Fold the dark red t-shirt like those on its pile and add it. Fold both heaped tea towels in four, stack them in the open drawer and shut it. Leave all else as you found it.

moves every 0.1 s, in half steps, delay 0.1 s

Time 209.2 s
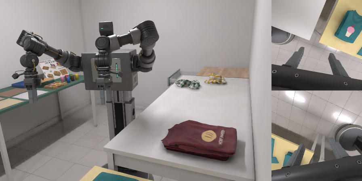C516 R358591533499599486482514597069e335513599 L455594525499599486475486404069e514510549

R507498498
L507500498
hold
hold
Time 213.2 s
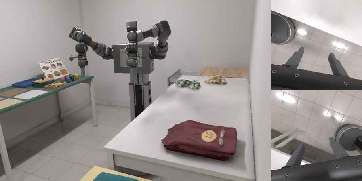C516 R395591673498599486485514598069e374513740 L492594661498599486471486405069e552510683

hold
hold
hold
hold
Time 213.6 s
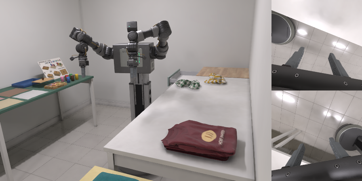C516 R395591672498599486485513598069e374513740 L492594661498599486472486405069e552510683

hold
hold
hold
hold
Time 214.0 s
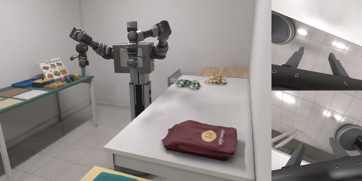C516 R395591673498599486486514598069e374513740 L492594662498599486471486405069e551510683

B500500502
B500500507
B500500515
B500500524
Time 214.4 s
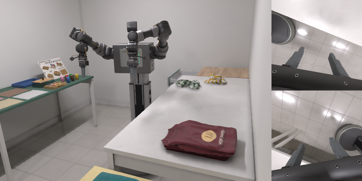C516 R396591672498599486484514598069e375513738 L493594662499599486472486405069e554510684

R504500498 L504500498 B500500532
B500500539
B500500545
R503498500 L501500501 B500500552
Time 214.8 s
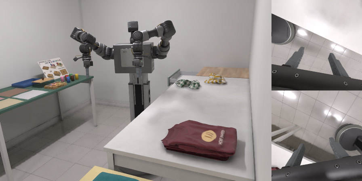C516 R409591663500599486475514596069e382513725 L507594662500599486482486403069e565510691

L501500501 B500500558
B500500564
R503500500 B500500569
B500500574
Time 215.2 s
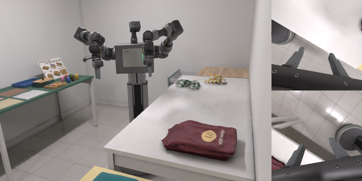C516 R430591651502599486461514591069e393513711 L526594665502599486496486401069e579510701

B500500578
L501498501 B500500582
R501498501 L503498503 B500500584
B500500587
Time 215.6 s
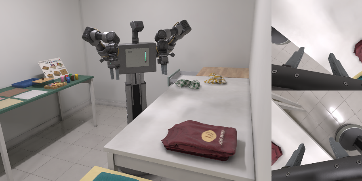C516 R469591640505599487440514579069e422513686 L559594677505599487521486403069e603510728

B500500587
B500500589
L499500501 B500500588
B500500588
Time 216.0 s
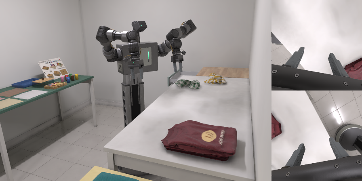C516 R509591638508599489422513561069e452513671 L587594697509599489544486411069e617510758

B500500586
B500500585
B499500581
B499500577
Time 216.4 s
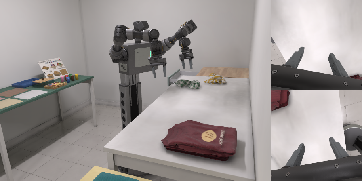C516 R549591646511599491409513540069e484513664 L609594722511599491565486425069e623510788

B500500573
B501500569
B500500564
L500500497 B500500558
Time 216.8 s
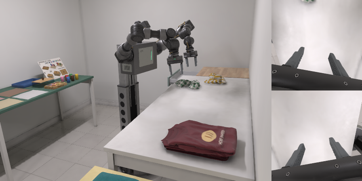C516 R575591659512599493404514523069e505513664 L621594745513599493578486438069e623510808

B500500552
R496498499 B500500545
R497500497 B500500539
B500500531
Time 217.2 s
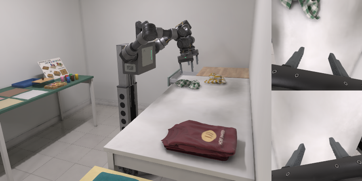C516 R598591674513599495401513506069e529513668 L628594766513599495587486452069e619510831

B500500523
R499500499 L500500497 B500500515
R497500497 L498500496 B500500507
hold
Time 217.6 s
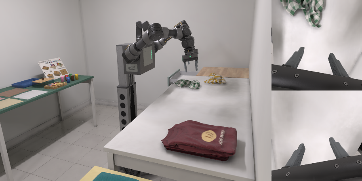C516 R605591681513599496401513500069e536513670 L630594775514599496590486458069e617510837

R497500497
hold
hold
hold
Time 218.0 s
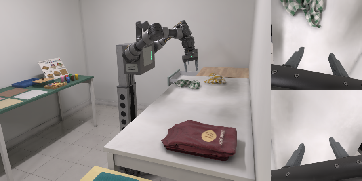C516 R605591680514599496401514500069e535513669 L630594774514599496590486458069e617510836

L507502507500510500503
L513506512503520500506
L518510519504526501500
L521510522504528501508
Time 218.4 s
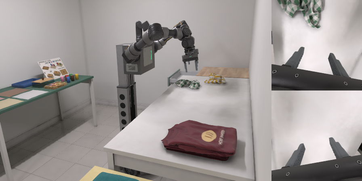C516 R605591680514599496401514500069e535513669 L632595776513599496585487450075e618511838

L522510523503530500500
L524510521504532498504
L524512521506534500500
L525512523504536501503
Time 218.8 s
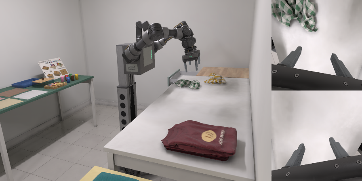C516 R605591680514599496401514500069e535513669 L636597779513599496575488435081e619512841

L525512526504538501500
L528512528504538501504
L528512528506540500500e501500517
L528512528504540498504e501500517
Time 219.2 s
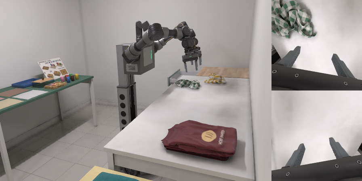C516 R605591680514599496401514500069e535513669 L642599785510599497553492416088e620513846

L528512525503540500500e501502517
L530514527504540501503
L531514528504542501500
L530512530504542501504
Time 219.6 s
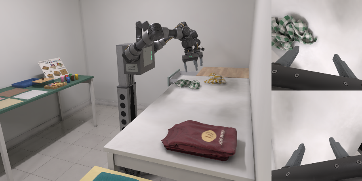C516 R604591680514599496401514500069e535513669 L648602790509600497528494404095e621514849

L528512528503540500500e508514518
L527512527503538500503e511520518
L525514526503538500500e511520515
L527512524503538500503e506512514
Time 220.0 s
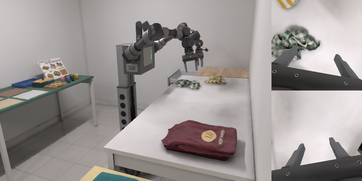C516 R605591680514599496401514500069e535513669 L653605796508600496500496400102e623517852

L527512524503536500500e508516512
L525510523503534500500e511520512
L521510522503532500500e509518511
L521508519503530500505
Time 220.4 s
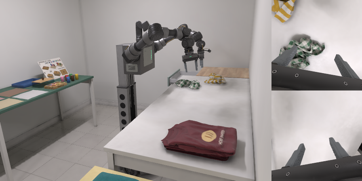C516 R605591680514599496401514500069e535513669 L659607800507600497476498403105e624521855

L519510520503528500500
L518508516503524500500
L509504511500514500500
L504500504500506500500
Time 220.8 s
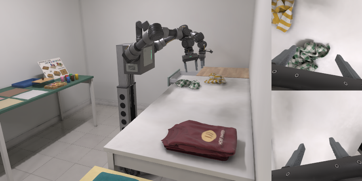C516 R605591680514599496401514500069e535513669 L662609804506600497458500409110e625522855

hold
hold
L499500499
hold
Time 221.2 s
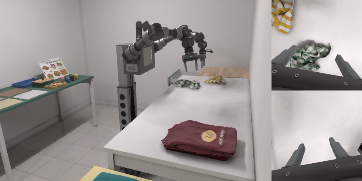C516 R605591680514599496401514500069e535513669 L663609804506600497457500410110e625521855

hold
L499500499
hold
L500500497
hold
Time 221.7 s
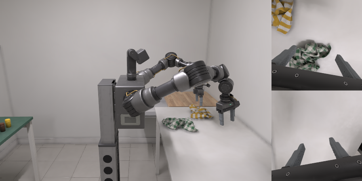C515 R627623521514599502410514459069e569545483 L628640658507600500499500400110e572553689

L500500500
hold
L497508493500500500486
L494520476501502502500
L492538460500504504468
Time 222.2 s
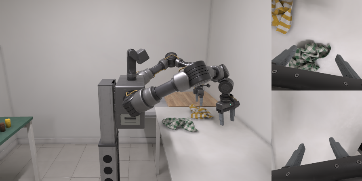C515 R627623521514599502410514459069e569545483 L628641657507600500499500400102e573553689

L489554448501504506500e531538476
L486568443501506506478e535550474
L486578443501506506500e536556472
L486586447500506504489e534556468
